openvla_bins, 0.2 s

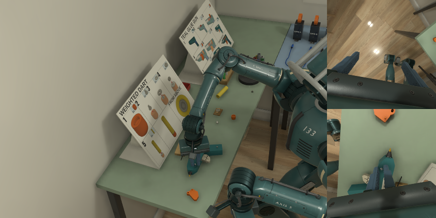R 126 211 1580, 10 74 66, -99 15 -2, 13. L 219 341 1142, 10 75 65, -13 -64 76, 110. Base. Camera 2068, -10 -75 -65

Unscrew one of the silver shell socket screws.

128 129 129 133 158 155 0 128 128 128 128 128 128 255 128 128 128
